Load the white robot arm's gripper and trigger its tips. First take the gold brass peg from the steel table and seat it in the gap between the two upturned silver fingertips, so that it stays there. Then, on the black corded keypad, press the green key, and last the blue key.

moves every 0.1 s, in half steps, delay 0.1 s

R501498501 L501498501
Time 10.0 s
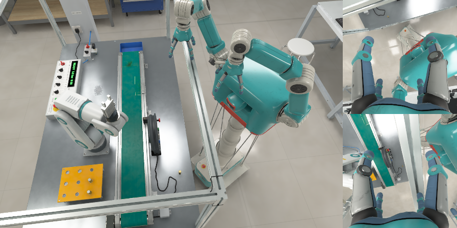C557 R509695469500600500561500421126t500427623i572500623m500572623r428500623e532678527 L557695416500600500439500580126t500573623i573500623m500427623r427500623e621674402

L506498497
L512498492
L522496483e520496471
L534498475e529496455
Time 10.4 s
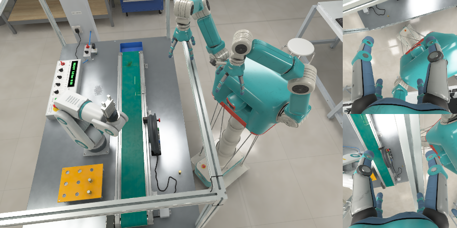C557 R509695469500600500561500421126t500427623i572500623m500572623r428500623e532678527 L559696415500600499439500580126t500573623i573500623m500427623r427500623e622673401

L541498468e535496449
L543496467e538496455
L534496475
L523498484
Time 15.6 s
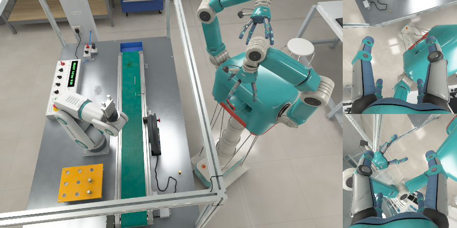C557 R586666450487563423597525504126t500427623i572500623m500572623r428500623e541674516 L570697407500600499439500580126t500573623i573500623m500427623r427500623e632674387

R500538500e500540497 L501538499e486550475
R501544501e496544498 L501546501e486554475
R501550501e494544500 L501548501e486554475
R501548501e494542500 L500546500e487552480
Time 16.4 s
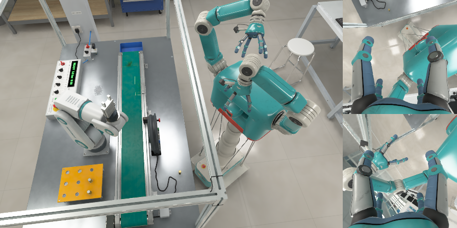C557 R586686449486563423597525504126t500427623i572500623m500572623r428500623e539694515 L570717407500600500439500579126t500573623i573500623m500427623r427500623e626698377

R501540501e499542499 L501540501e497544497
R500542500e499542499 L500542500e499542499
R500540500e500542497 L500540500e500542500
R501538501e500542497 L501540501e500542500
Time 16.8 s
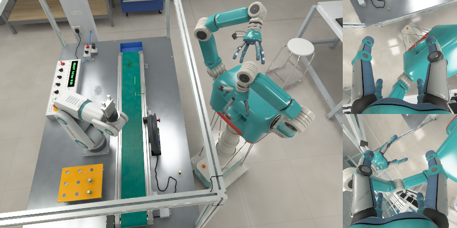C557 R586694449486563423597525504126t500427623i572500623m500572623r428500623e539701515 L570726406500600500439500580126t500573623i573500623m500427623r427500623e625705377

R503540500e500542497 L501540501e499542499
R503542500e499542499 L501540501e499542499
R500538500e500540497 L500536500e497542500
R501538501e500540497 L500538500e499542499
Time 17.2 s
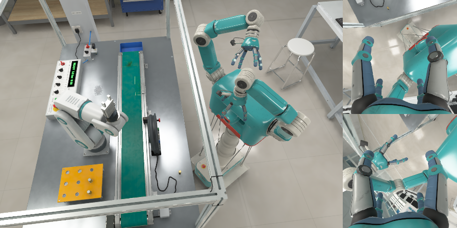C557 R586704449486563423597525504126t500427623i572500623m500572623r428500623e539710515 L570735407500600500439500580126t500573623i573500623m500427623r427500623e625715377

R501538501e500540497 L501540501e499542499
R501540501e499542499 L501540501e499542499
R500538500e500542497 L501538501e499542499
R501538501e500542497 L500538500e499542499
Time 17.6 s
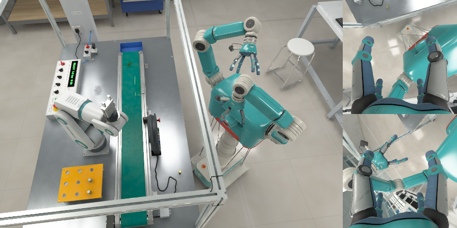C557 R586713449486563423597525504126t500427623i572500623m500572623r428500623e539719514 L570744407500600500439500580126t500573623i573500623m500427623r427500623e625724376

R501540501e499542496 L500540500e499542499
R501538501e500542497 L501538501e499542499
R503530500e504540496 L501530501e497540503
R503520500e506532495 L501520501e497532506
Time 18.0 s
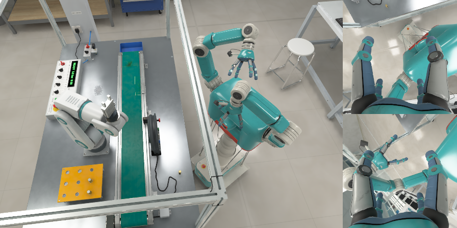C557 R586721449486563423597525504126t500427623i572500623m500572623r428500623e539729514 L569753406500600500439500579126t500573623i573500623m500427623r427500623e625733376

R501512501e502518496 L503510500e500518503
Re500504500 L503502500
hold
hold
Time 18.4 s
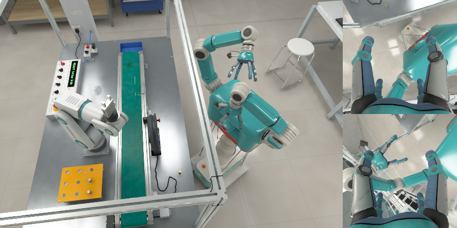C557 R586724449486563423597525504126t500427623i572500623m500572623r428500623e540733513 L570755407500600500439500580126t500573623i573500623m500427623r427500623e625738377

hold
R500502503500496503500t500502500i498500500m500498500r502500500
R498506504500492506500t500511500i489500500m500489500r511500500
R493514504499486511500t500512500i488500500m500488500r512500500
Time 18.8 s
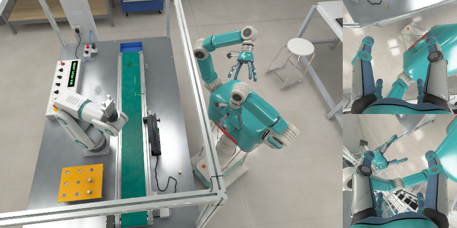C557 R586724450487563423596527506126t500429623i571500624m500571624r429500624e539733513 L570755406500600500439500580126t500573623i573500623m500427623r427500623e625738377

R486522502498478515500t500510499i490500499m500490499r510500499
R472532499499474517500t500507499i490500499m500490499r510500499
R459540494499470517500t500506500i489500500m500489500r511500500
R454546491499468520500t500505500i488500500m500488500r512500500
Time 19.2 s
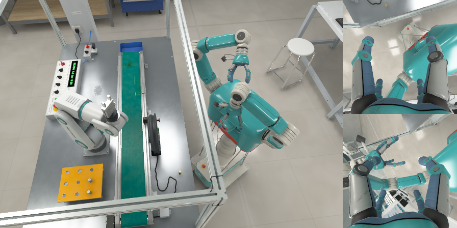C557 R581730449493561421590538521100t500443623i556500623m500556623r444500623e531737514 L570755407500600500439500580126t500573623i573500623m500427623r427500623e625738377

R450552489499468520500t500506500i488500500m500488500r512500500
R447554489499468520500t500507500i488500500m500488500r512500500
R445556487498468518500t500508500i488500500m500488500r512500500
R444560486498468518500t500509500i490500500m500490500r510500500
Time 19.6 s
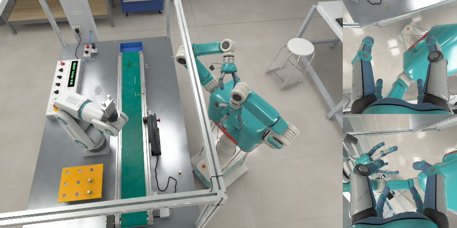C557 R570742447504559419576551541078t500451623i542500623m500542623r458500623e515747516 L570755407500600500439500580126t500573623i573500623m500427623r427500623e625738377

R443564484496470520500t500509500i495500500m500495500r505500500
R442566480493470522500t500512500i496500500m500496500r504500500 L501498501
R440570476493470522500t500503500i493500499m500493499r507500499
R439572474493470522500t500512497i479500493m500479493r521500493
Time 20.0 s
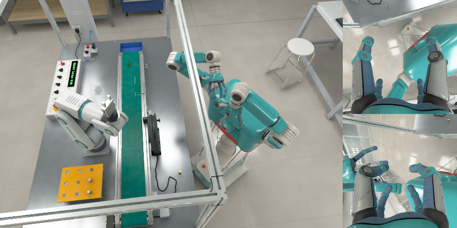C557 R556758442515557419553564555056t500463623i533500623m500533623r467500623e497767520 L570755407500600500439500580126t500573623i573500623m500427623r427500623e625738377

R439576471490472522500t500502500i497500500m500497500r503500500
R439578469489472524500t500502501i506500502m500506502r494500502
R439582469489472524500i511500503m500511503r489500503
R442584469488474522500
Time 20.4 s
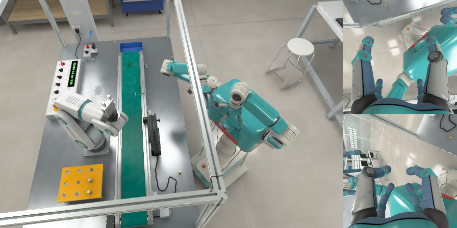C557 R542776435523554419529576558051t500467623i531500623m500531623r469500623e488786523 L570755407500600500439500580126t500573623i573500623m500427623r427500623e625738377

R442586469486474523500
R445588469485474525500
R448590469485476525500
R452592471485480525500
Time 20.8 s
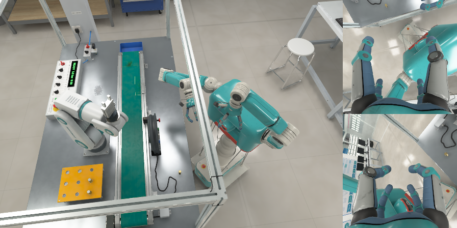C557 R532793428530549418507584553053t500467623i533500623m500533623r467500623e485801525 L570755407500600500439500580126t500573623i573500623m500427623r427500623e625738377

R455592471483480523500
R458594471482482525500
R459596470482486525500
R462596470482490525500
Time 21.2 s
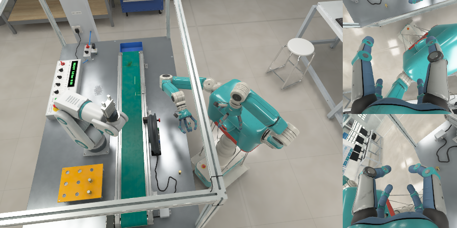C557 R522814421533544416485590541053t500467623i533500623m500533623r467500623e485821527 L570755407500600500439500580126t500573623i573500623m500427623r427500623e625738377

R465596470482492525500
R469598469482494525500
R473598467483498526500
R478598466482500527500
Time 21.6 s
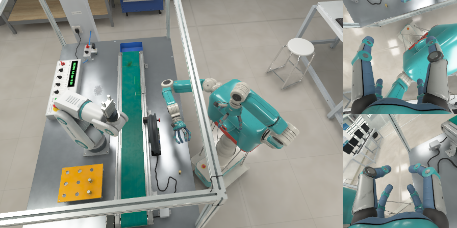C557 R514835414530537412467590527053t500467623i533500623m500533623r467500623e489838528 L570755407500600500439500580126t500573623i573500623m500427623r427500623e624738377

R482596465482502527500
R486596464484504528500
R491592463486504529500
R495586464487506528500
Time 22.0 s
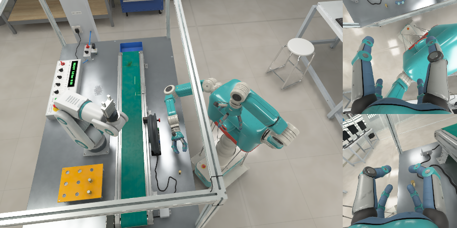C557 R510859404521530407446583515053t500467623i533500623m500533623r467500623e496855526 L570755407500600500439500580126t500573623i573500623m500427623r427500623e624738377

R496578466489506526500
R499570469492506524500
R500562470495508521500
R500550476496508517500
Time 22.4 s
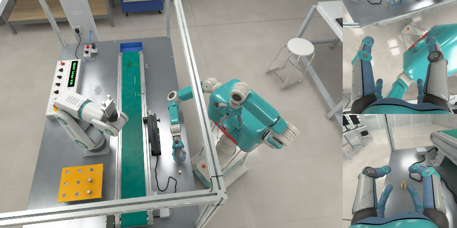C557 R509874398512527404434574512053t500467623i533500623m500533623r467500623e501864522 L570755407500600500439500580126t500573623i573500623m500427623r427500623e624738377

R500538482498506513500
R501526486500504508500
R500514492
R500504497500502503500
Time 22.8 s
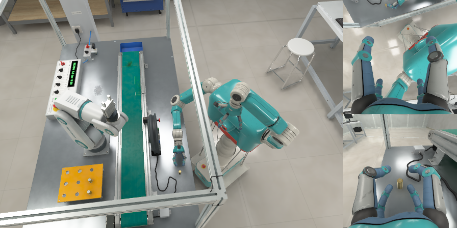C557 R509882394506526404429569514053t500467623i533500623m500533623r467500623e507871518 L570755407500600500439500580126t500573623i573500623m500427623r427500623e624738377

hold
hold
R500502497
R502510493
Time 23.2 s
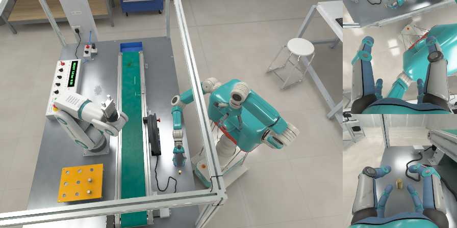C557 R508883393505526404428568515053t500467623i533500623m500533623r467500623e508872517 L570755407500600500439500580126t500573623i573500623m500427623r427500623e624738377

R502516487
R502522482
R502526479
R502526479
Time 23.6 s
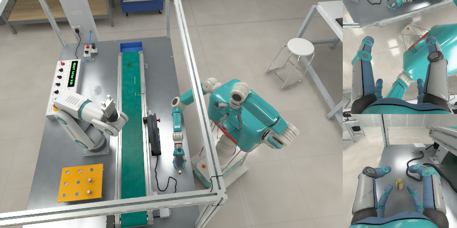C557 R509887390505526404428568514053t500467623i533500623m500533623r467500623e509873515 L570755407500600500439500580126t500573623i573500623m500427623r427500623e624738377

R501522483
R501518486t500505500i496500500m500496500r504500500
R502510490t500513500i488500500m500488500r512500500
R500506494t500513500i488500500m500488500r512500500
